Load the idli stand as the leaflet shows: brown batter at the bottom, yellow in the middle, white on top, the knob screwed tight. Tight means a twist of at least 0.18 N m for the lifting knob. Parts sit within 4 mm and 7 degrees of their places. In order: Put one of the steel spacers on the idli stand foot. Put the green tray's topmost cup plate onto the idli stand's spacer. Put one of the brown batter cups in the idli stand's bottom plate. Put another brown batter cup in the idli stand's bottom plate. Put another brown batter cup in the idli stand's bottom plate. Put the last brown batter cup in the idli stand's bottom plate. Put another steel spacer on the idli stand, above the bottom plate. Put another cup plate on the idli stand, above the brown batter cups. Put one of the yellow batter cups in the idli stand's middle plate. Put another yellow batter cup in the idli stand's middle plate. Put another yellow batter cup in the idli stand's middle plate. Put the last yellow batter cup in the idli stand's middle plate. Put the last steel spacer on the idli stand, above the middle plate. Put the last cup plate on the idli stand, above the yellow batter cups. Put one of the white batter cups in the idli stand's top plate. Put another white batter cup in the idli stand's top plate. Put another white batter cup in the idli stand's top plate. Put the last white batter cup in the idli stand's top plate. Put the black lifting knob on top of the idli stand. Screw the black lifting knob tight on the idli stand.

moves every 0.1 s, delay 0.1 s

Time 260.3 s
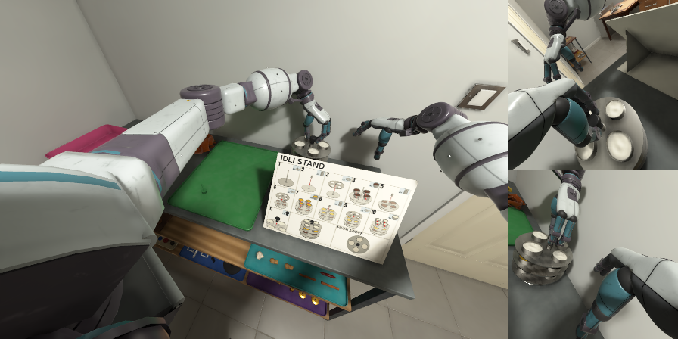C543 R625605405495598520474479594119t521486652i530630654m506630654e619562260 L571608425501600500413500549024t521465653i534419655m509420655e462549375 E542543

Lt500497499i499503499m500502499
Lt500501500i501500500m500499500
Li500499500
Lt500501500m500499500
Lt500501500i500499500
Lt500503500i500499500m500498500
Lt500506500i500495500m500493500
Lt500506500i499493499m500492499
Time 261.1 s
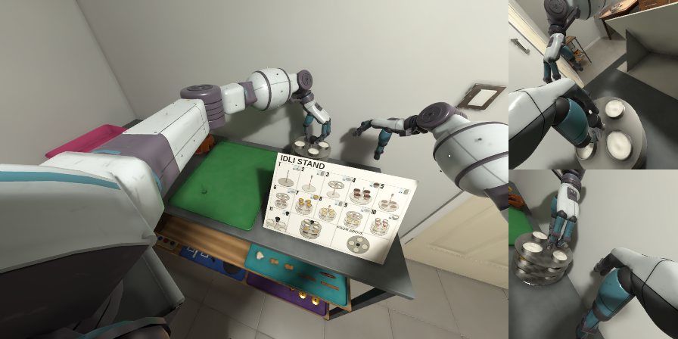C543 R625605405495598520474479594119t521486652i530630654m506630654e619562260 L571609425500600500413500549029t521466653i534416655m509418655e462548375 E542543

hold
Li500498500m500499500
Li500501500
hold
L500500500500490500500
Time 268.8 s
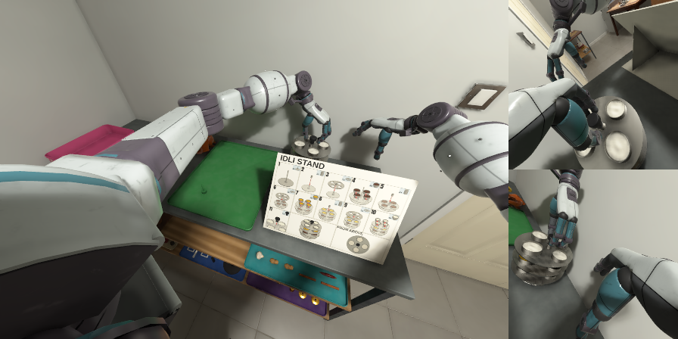C543 R625605405494598520474479594119t521486652i530630654m506630654e619562260 L570609425499600500407499537041t521472653i533411655m509411654e459554374 E542543

L499499499500461499500
L500499498500461499500
L501499499500463499500
L501500498501464499500
L501500499501464499500
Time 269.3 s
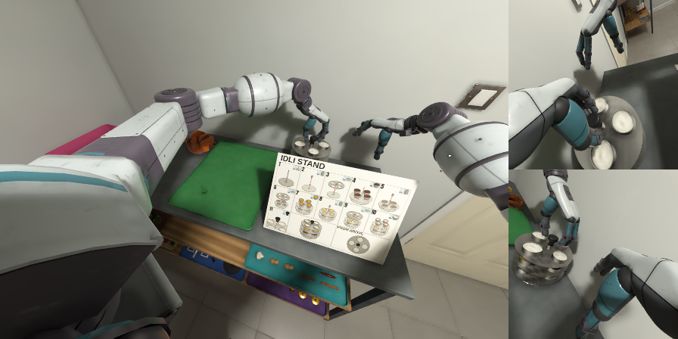C543 R625605405495598520474479594119t521486652i530630654m506630654e619562260 L570609425499600499404499473041t522473653i533411655m509411654e443551374 E542543

L501500499501464499500
L500500500501464500500
L500500499501461500500
L501500499500457500500
L502500500500453501500e528500501
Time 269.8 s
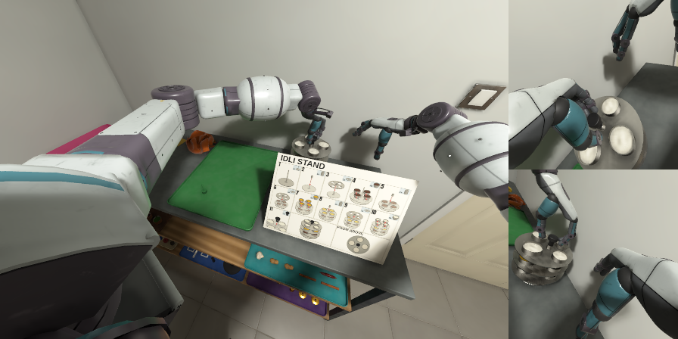C543 R625605405495598520474479594119t521486652i530630654m506630654e619562260 L570609425500600499440500420041t522473653i533411655m509411654e441549374 E542543

L502500500501449501500
L502499500501446502500e550500500
L502500499501445502500
L502499500501446502500e561503494
L502499500500453502500
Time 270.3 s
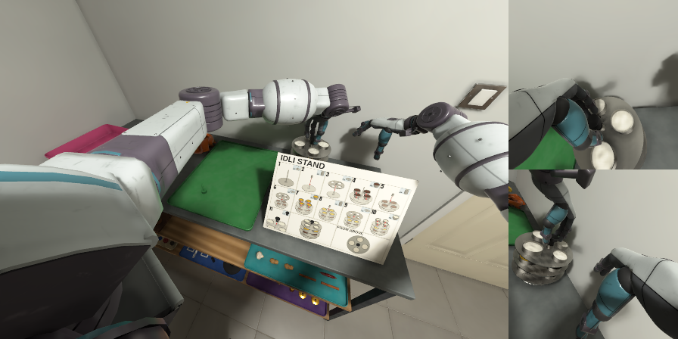C543 R625605405495598520474479594119t521486652i530630654m506630654e619562260 L571609425502600499524499403041t522473653i533411655m509411654e460550374 E542543

L501499499500464502500
L500501499500480503500
hold
L500499500
hold
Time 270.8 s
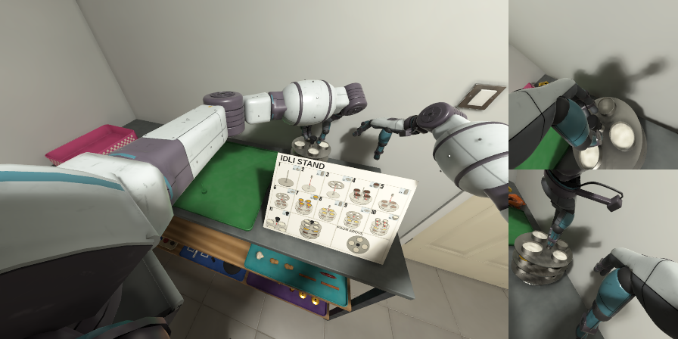C543 R625605405495598520474479594119t521486652i530630654m506630654e619562260 L571609425500600500562500422041t522473653i533411655m509411654e477552372 E542543

hold
Lt500497500i500504500m500503500
Lt500493500i500507500m500507500
Lt500490500i500510500m500510500
Lt500491500i500505500m500505500
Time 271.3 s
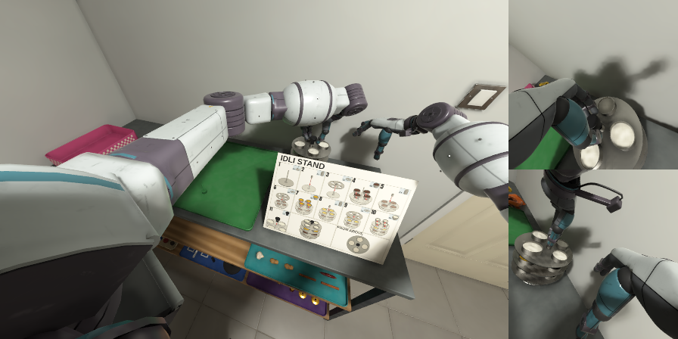C543 R625605405495598520474479594119t521486652i530630654m506630654e619562260 L571609425499600500562500421032t522469653i533416655m509416654e477552372 E542543

Lt500503500i500505500m500505500
Lt500498499i500502499m500501499
Lt500493498i499504499m500503499
Lt501486497i499504499m500503499
L500500500500507500500i499504499m500503499
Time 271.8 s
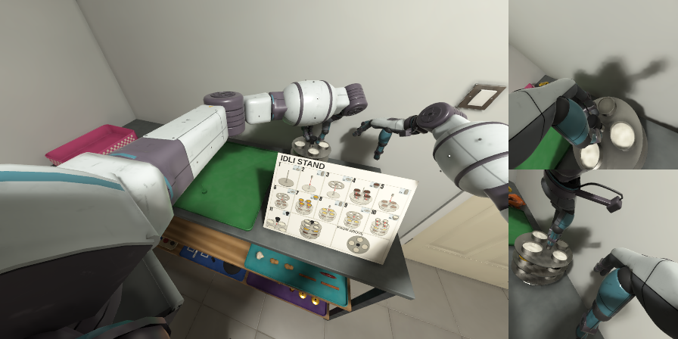C543 R625605405495598520474479594119t521486652i530630654m506630654e619562260 L571609425499600500562500421027t522468653i533421654m509420654e477552372 E542543

L499499500500520500500t501487497i500505498m499504498e477495506
L499499501500535499500i500506498
L498499501500547499500e448493508
L498499501500553499500m500504499
L498499501500556499500i499505499e443494503
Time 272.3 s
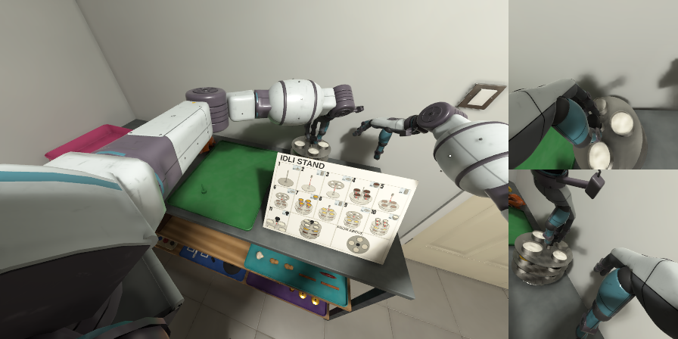C543 R625605405495598520474479594119t521486652i530630654m506630654e619562260 L571609424499600500516500401025t522467653i534421654m508421654e465550374 E542543

L498500501500554498500
L498499501500552498500e456494500
L498499501499548498500e466492499
L498499501499543498500
L498499502499539498500
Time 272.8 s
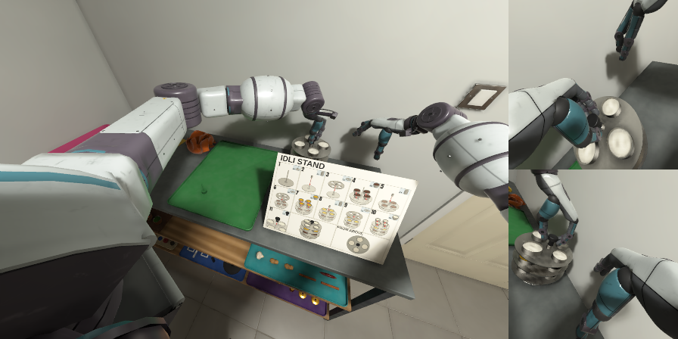C543 R625605405495598520474479594119t521486652i530630654m506630654e619562260 L571609424498600500433499425025t523466653i534420655m509420654e443547375 E542543

L499499502500537498500t498489497i498507498
L499499502500536499500
L499499502499536499500e508505500
L499499502499536500500
L499498502499537500500
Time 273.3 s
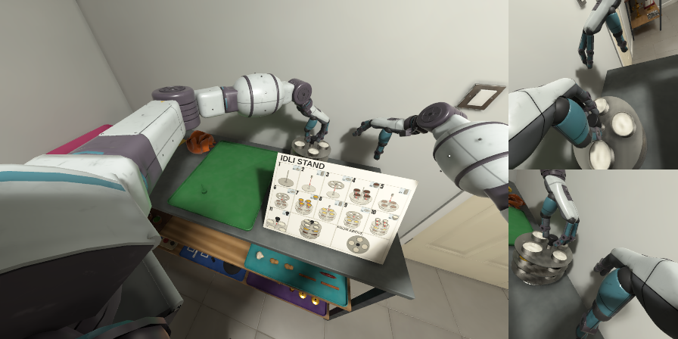C543 R625605405495598520474479594119t521486652i530630654m506630654e619562260 L571610425499600500402499479025t523465653i534419655m509420654e441549375 E542543

L499498502500539500500e533525498
L499498502500539499500e541530496
L499500501499537500500t498491498i499509498m500506498
L500499501499529500500
L500499500500516501500
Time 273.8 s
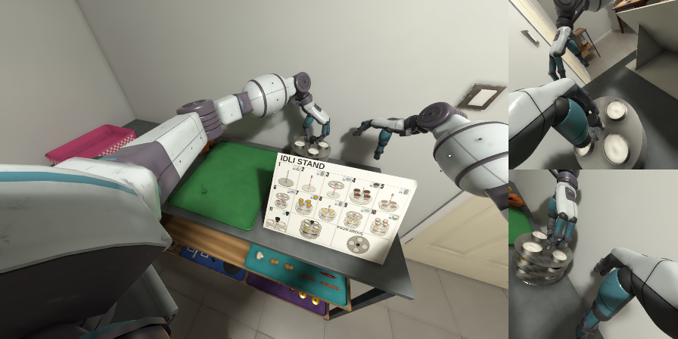C543 R625605405495598520474479594119t521486652i530630654m506630654e619562260 L571609425500600500409500542025t522465652i534418655m509419655e457559373 E542543

hold
hold
hold
Lt499493498i499507498m500505498
Lt500497499i500503499m500502499
Lt500501500i500499500m500499500
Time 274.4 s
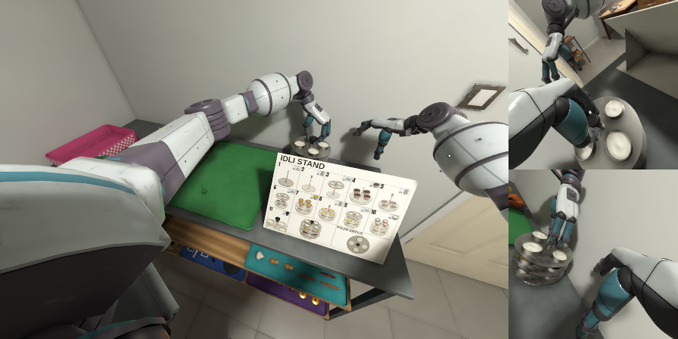C543 R625605405495598520474479594119t521486652i530630654m506630654e619562260 L571609425500600500413499549026t521465653i534419655m509419655e463559373 E542543

hold
Lt500501500m500499500
Lt500501500i499500500
Lt500503500i500498500m500498500
Lt500507500i499493499m500493499
Lt500506500i499493499m500493499
Li500496500m500496500
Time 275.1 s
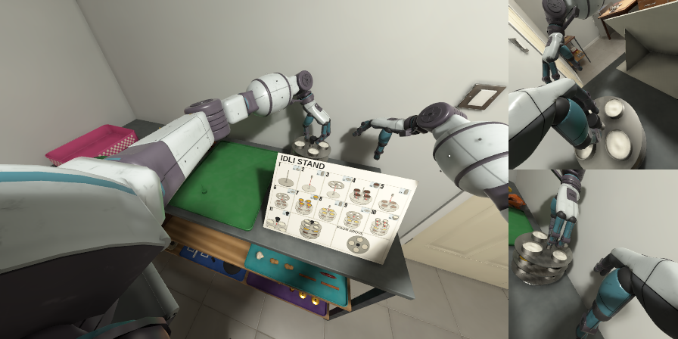C543 R625605405495598520474479594119t521486652i530630654m506630654e619562260 L571609425500600500413499549031t521468653i534415655m509416655e463558373 E542543

L500500500500499500500i501500500
L500500500500488500500t500500501i500502500
L500500500500476500500m500501500
L499500500500466500500
L499499500500461499500
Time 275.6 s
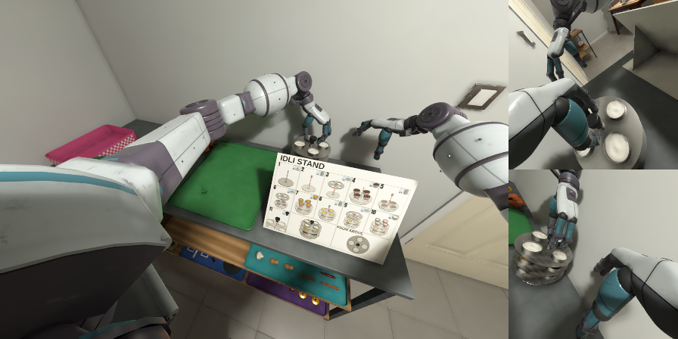C543 R625606405494598520474479594119t521486652i530630654m506630654e619562260 L570610425499600500406499535041t521473653i534411655m509411655e457559373 E542543

L499499499500460499500
L500500499500460498500
L501500499501461499500
L500501499501462499500
L500500499501462499500
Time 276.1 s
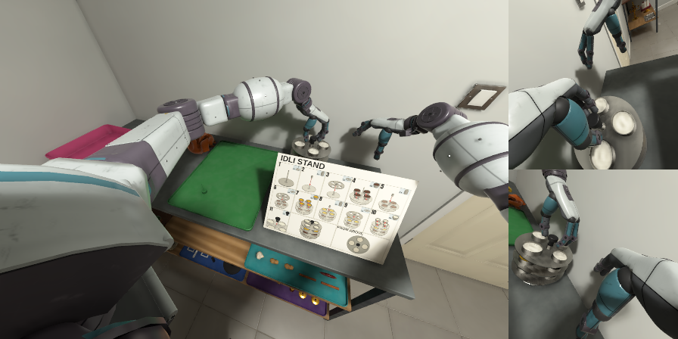C543 R625605405495598520474479594119t521486652i530630654m506630654e619562260 L571609425499600499405499469040t521472654i533411655m509411655e442558373 E542543

L500500499500461499500
L501500499500458500500
L501500500501455501500
L502500500501452501500
L502500500501449501500e541503501
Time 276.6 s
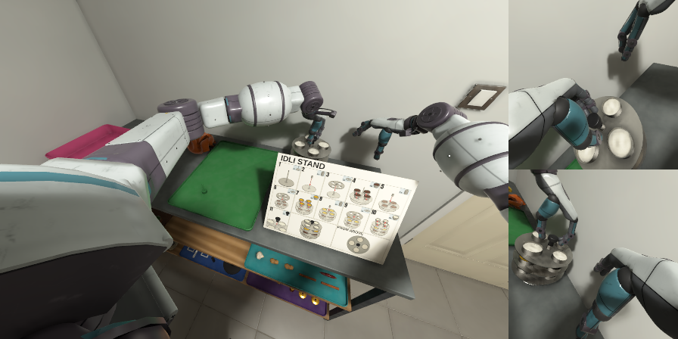C543 R625605405495598520474479594119t521486652i530630654m506630654e619562260 L571609425500600499447499415040t521472654i533411655m509411655e444558373 E542543

L502501500501446501500
L502500500501445502500e558502496
L502499500501447502500
L501498499500454502500
L500501498500465503500
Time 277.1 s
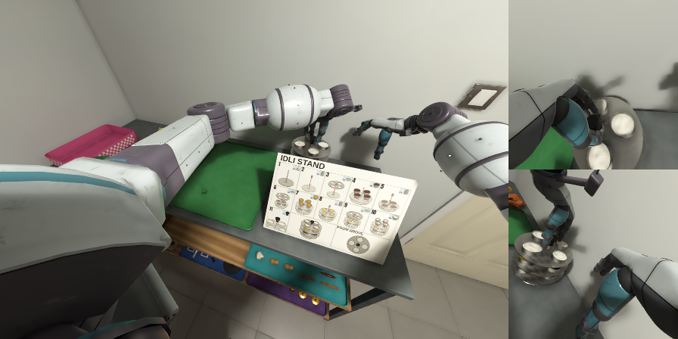C543 R625605405495598520474479594119t521486652i530630654m506630654e619562260 L571609425502600500534499406040t521472654i533411655m509411655e467561372 E542543

L500501499500481503500
hold
hold
hold
Lt500499500i500501500m500501500
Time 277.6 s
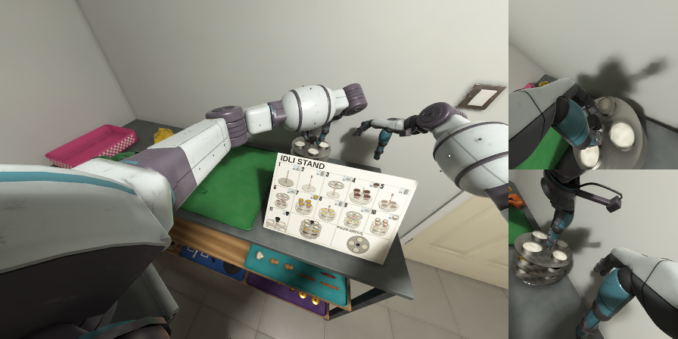C543 R625605405495598520474479594119t521486652i530630654m506630654e619562260 L571609425500600500562500422040t521472654i533411655m509411655e478562370 E542543

Lt500495500i500504500m500504500
Lt500492500i500508500m500508500
Lt500494500m500510500
Lt500500499i500505500m500505500
Lt500498499i500501500m501500500
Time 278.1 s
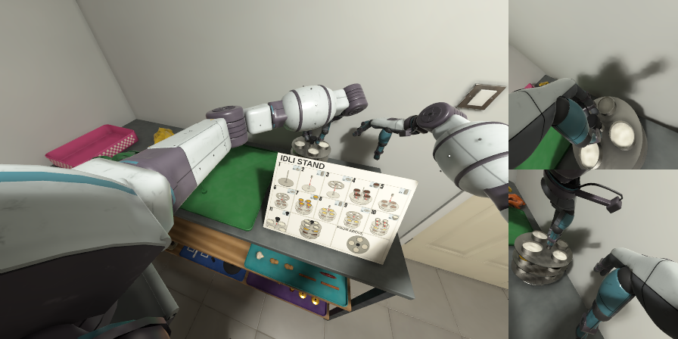C543 R625605405495598520474479594119t521486652i530630654m506630654e619562260 L571609424499600500562500421029t521468654i533418655m509419655e478562370 E542543

Lt501493498i500502499m500501499
Lt501488498i500504499m500503498
Lt501486497i499505498m499505498
L499499501500509500500e488496504
L499499501500521499500i499505499
L499499501500536499500
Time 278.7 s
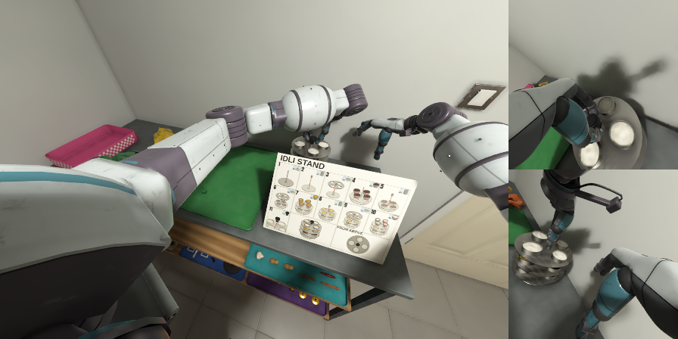C543 R625605405495598520474479594119t521486652i530630654m506630654e619562260 L571609424499600500559500419025t521466653i533420654m508420654e477561370 E542543

L498499501500547499500e447494508
L498499501500554499500
L498499501500556499500
L498499501500554499500e449495502
L498499501500551498500e457490501
